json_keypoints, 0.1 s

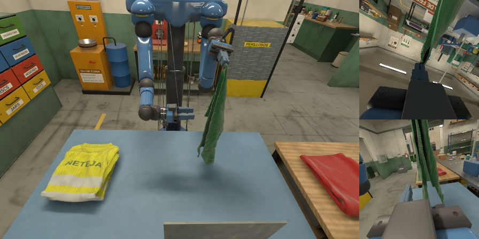R 640 66 1178, 0 100 0, 100 0 0, 40. L 646 174 1441, 98 0 -18, -4 97 -22, 2. Base. Camera 1290 -41 1690, -76 6 -65, 4 100 5
{"right": {"points": [640.2, -54.3, 1178.5, 609.9, 65.6, 1178.5, 669.9, 65.7, 1178.3]}, "left": {"points": [527.5, 173.9, 1462.7, 645.1, 184.8, 1439.0, 646.0, 163.2, 1444.0]}, "base": [0.0, 0.0, 0.000]}

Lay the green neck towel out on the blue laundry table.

{"right": {"points": [640.8, -49.1, 1180.1, 610.6, 70.9, 1180.1, 670.6, 71.0, 1179.9]}, "left": {"points": [527.5, 174.0, 1462.6, 645.2, 184.1, 1439.3, 646.0, 164.1, 1443.9]}}
